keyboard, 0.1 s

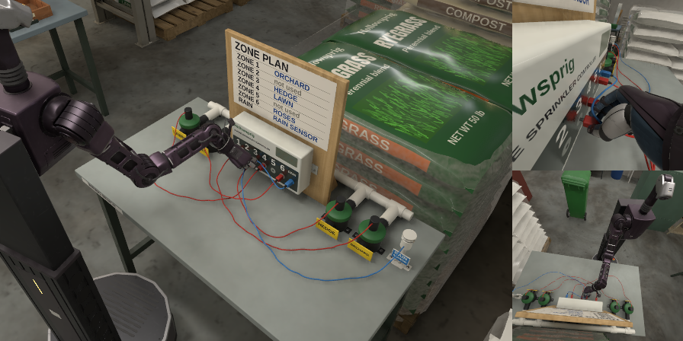R -21 1113 1187, 34 85 41, 70 6 -71, 11, tips 11 28 105, 21 50 106, 5 52 106, -9 36 47, -18 35 43. Base. Camera 1232, 0 70 72, 100 0 0

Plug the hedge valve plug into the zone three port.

> x11 thumb 0 2 -2 index 0 -1 -1 middle 0 -2 -1 B 0 0 -0.1
